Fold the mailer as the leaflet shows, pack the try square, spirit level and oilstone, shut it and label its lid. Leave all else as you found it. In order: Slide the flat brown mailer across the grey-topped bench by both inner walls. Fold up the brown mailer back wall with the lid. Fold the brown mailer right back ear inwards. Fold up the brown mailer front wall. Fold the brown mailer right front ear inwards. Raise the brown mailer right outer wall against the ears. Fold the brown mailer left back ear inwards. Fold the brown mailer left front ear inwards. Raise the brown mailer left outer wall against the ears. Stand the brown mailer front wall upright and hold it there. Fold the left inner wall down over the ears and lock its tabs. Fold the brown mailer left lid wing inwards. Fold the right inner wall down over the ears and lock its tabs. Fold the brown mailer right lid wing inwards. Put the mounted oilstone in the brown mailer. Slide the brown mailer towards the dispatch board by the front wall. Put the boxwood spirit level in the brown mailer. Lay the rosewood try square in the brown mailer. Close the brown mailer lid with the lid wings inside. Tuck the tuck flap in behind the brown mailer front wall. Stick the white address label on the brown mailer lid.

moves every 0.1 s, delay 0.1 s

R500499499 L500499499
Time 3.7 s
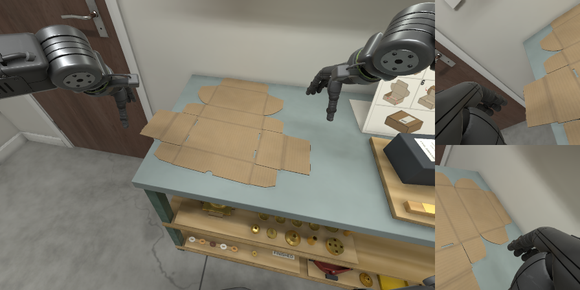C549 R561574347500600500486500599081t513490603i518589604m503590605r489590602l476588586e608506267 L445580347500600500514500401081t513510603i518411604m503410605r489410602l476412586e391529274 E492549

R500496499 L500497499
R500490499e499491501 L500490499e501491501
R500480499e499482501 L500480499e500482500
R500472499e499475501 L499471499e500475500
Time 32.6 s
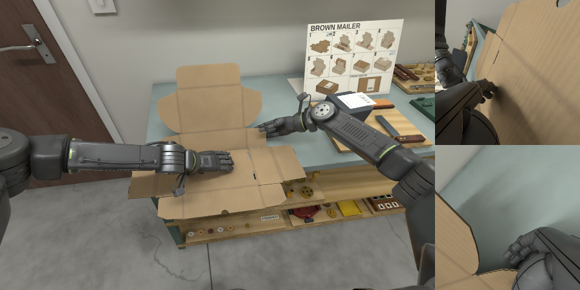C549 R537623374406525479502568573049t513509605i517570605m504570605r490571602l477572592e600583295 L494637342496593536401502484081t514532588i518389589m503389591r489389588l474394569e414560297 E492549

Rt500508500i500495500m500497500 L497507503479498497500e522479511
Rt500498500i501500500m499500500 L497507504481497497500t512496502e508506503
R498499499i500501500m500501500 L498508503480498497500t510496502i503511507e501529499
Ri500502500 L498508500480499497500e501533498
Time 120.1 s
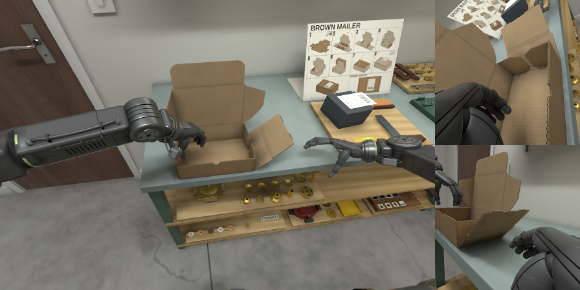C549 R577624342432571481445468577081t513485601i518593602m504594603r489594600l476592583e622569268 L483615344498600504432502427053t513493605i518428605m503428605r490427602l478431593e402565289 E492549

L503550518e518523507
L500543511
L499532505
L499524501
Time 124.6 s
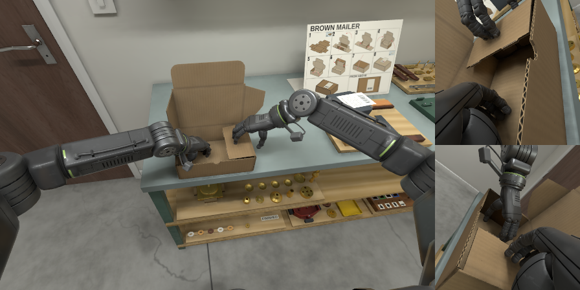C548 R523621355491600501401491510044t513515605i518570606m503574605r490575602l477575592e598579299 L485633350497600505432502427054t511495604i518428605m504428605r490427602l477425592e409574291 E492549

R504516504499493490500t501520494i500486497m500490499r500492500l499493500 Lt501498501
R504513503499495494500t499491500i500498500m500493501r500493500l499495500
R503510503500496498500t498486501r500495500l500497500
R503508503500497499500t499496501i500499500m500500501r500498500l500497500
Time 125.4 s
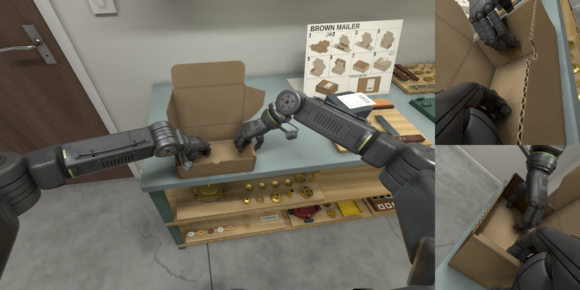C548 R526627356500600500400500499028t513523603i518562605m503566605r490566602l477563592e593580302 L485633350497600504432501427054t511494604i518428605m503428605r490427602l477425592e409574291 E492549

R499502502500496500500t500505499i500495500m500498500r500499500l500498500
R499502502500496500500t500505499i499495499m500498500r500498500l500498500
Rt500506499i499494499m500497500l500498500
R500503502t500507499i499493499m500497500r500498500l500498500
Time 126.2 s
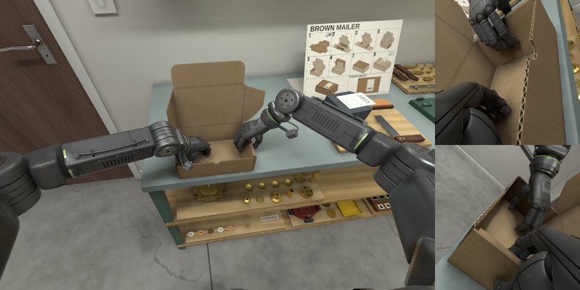C548 R525627357495600499400495493020t513529603i518560605m503562605r490563602l477560592e593581302 L485633350497600504432501427054t511494604i518428605m503428605r490427602l477425592e409574291 E492549

R502500501498501511500t501513495i499490498m500496499l500499500
R502500501498501511500t501514495i499489498m500496499
R501499501499501512500t501515494i499489497m500496499r500498500l500498500
R501499501499500512500t501516494i499488497m500495499
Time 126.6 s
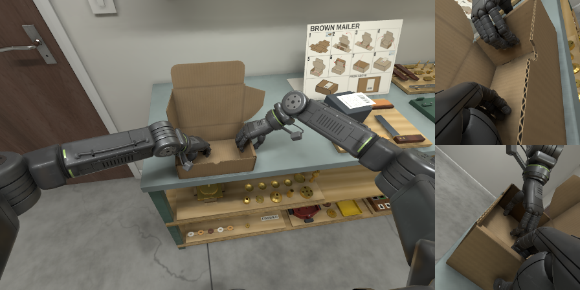C548 R526627357484599497402484494018t513530603i518559605m503561605r490562602l477560592e594584300 L485633350497600504432501427054t511495604i517428605m504428605r490427602l477425592e409574291 E492549

Rt501517494i499487497
Rt502518493m500495499r500497500
Rt502519492i500486496
R499500501500501501500t502520491m500494498r500497499
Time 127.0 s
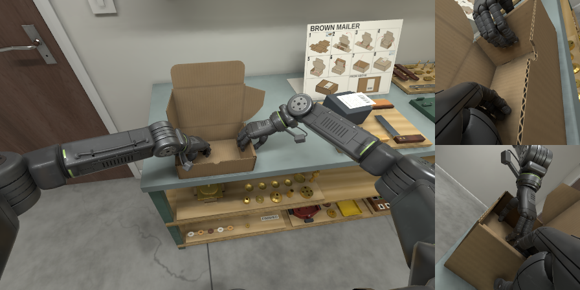C548 R526627357475597496403475494017t513530603i518558605m503560605r490561602l477560592e594585299 L485633350497600504432501427054t511495604i517428605m503428605r490427602l477425592e408574291 E492549

Rt502521490i499485495r500496499
Rt502522490
Rt502523489i499484495
Rt502519492i500487496m500495498r500497499
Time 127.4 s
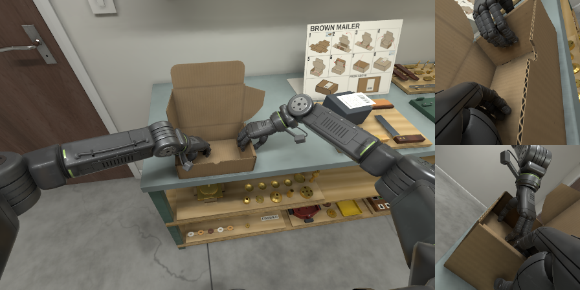C548 R526627357475597497403475494016t513530603i518558605m503560605r489561602l477561592e594585299 L485633350497600505432501427054t511495604i517428605m504428605r490427602l477425592e408574291 E492549

R498500501500500497500t501515494i500489497m500496499r500498500
R498501501501500492500t501512496i499491497m500497499
R497502501502501486500t500510497i499492498m500498500r500499500
R497503500502501483500t500508497i499493498
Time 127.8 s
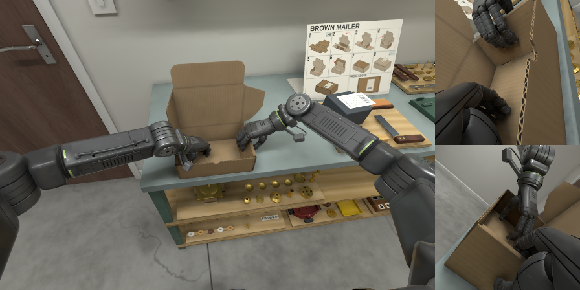C548 R525627357484599498401484494018t513529603i518558605m503560605r489561602l477559592e593584300 L485633350497600505432501427054t511494604i517428605m504428605r490427602l477425592e409574291 E492549

R497504501502501482500m500499500
R497506501502500482500t500509497e494488510
R498506501502500485500t500512496i500492498m500498499e495489509
Rt501516494i500491498m500497499r500498500l500499500
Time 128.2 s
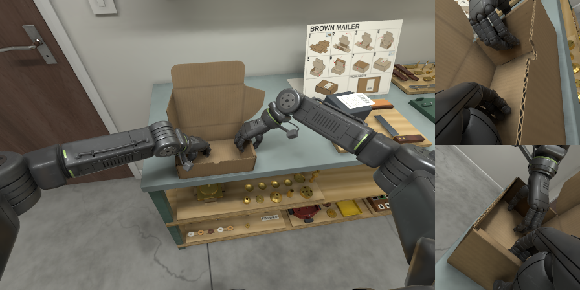C548 R525627357501600501400501494018t513528603i518558605m503560605r489560602l477558592e592580303 L485633350497600505432501427054t511494604i517427605m503428605r490427602l477425592e409574292 E492549

Rt502526488i500486496m500494498r500497499l500498500
Rt503530484i499483495m500493498r500496499
Rt503531484l500498500
Rr500497500l500498500
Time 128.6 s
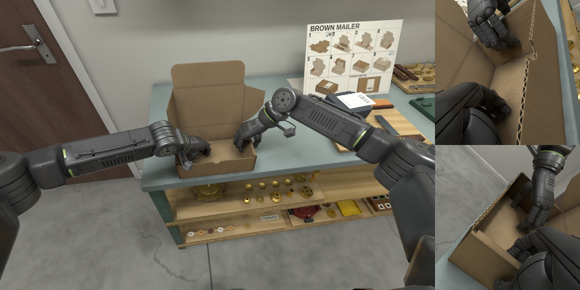C548 R525627357504600501400504493017t513529603i517557604m503560604r489560602l477557592e592579304 L485633350497600505432501427054t511494604i517427605m504428605r490427602l477425592e409574292 E492549

R501505501499500501500
R502503501498500507500m501493498l500498500
R502502501498501511500
R502502501498501513500
R502501501498501512500r501495499
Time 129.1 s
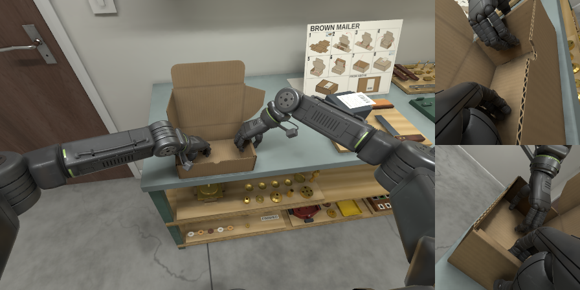C548 R525627357495600499400495493017t513529603i517557605m504559604r489560602l477558592e593580302 L485633350497600504432501427054t511494604i517428605m503428605r490427602l477425592e409574291 E492549

R501501501498500512500
R501500501498500511500l501496499
R500500501498500512500
R499499500499501510500t503527485r500496499l500495499
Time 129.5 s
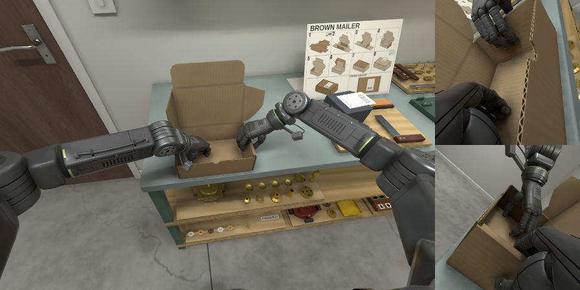C548 R526627357482598497402482493011t513532602i517555604m504557604r490558602l477558592e594583300 L484633350497600505432501427054t511495604i517428605m503428605r490427602l477425592e408574291 E492549

R498499500m500497499l500496499
Rt503524486i500489496r500497499l500496499
Rt503526485i500488496m500495499r500497499
Rm500495499
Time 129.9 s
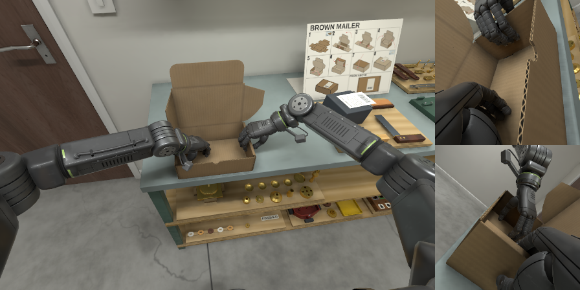C549 R526627357475597496403475494005t513534602i518550604m504553603r490554601l477557591e594584298 L484633350497600505432501427054t511495604i517429605m503428605r490427602l477425592e408574291 E492549

hold
R496499500500500500500
R495500500501500494500i499489496
R494501500502500486500
R494502500502500481500
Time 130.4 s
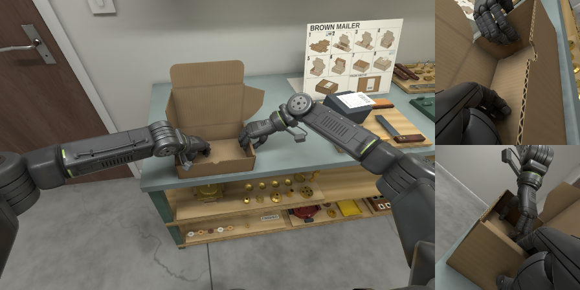C548 R526627357484599498401484493005t513534602i517550604m504552603r490554601l477556591e593583300 L484633350497600505432501427054t511495604i517428605m503428605r490427602l477425592e408574291 E492549

R493503500502501480500t502521490i500492497m500497499
R494504500502501485500t501507497i500497499m500499500r500499500l501500500
Rt500499500i500501500m500501500r500501500l500502500
Ri500502500m500502500r500502500l500503500
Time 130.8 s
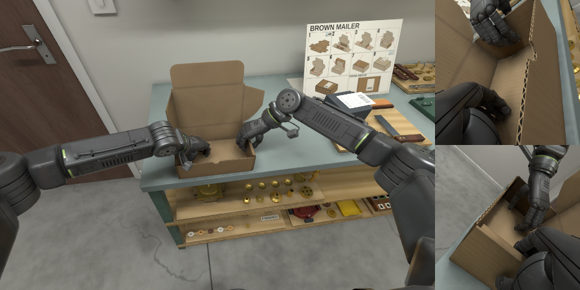C548 R526627357499600500400499494007t513532602i517550604m504552603r490553601l477555591e592580303 L484633350497600505432501427054t511495604i517428605m504428605r490427602l477425592e408574291 E492549

R498503500t500500499i500503500m500503500r500503500l499504500
Rt500500499i500503500m500503500r500504500l500504500
Rt500494500i500506501m500506501r500506501l500506500
Rt500489502i500507501m500506502r500505501
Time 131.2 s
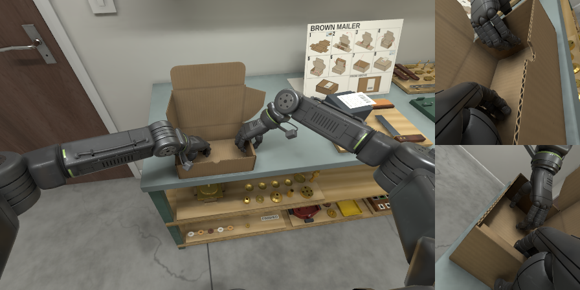C548 R526628357500600500400500494014t513528602i517554604m504556603r490558601l477561591e592580302 L485633350497600504432501427054t511495604i517428605m504428605r490427602l477425592e408574291 E492549

Rt500488502
Rt500493501i501504500
Rl500500501
hold
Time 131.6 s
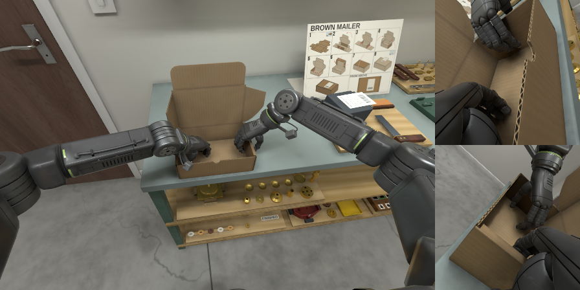C548 R525628357500600500400500494030t513518604i518561605m504560605r490561602l477564592e592580302 L485633350497600504432501427054t511495604i517428605m503428605r490427602l477425592e408574291 E492549

R499497500
R500484500t500500501
R501469500e505485503
R506457500500499500500e509477503
R510455499e512473501
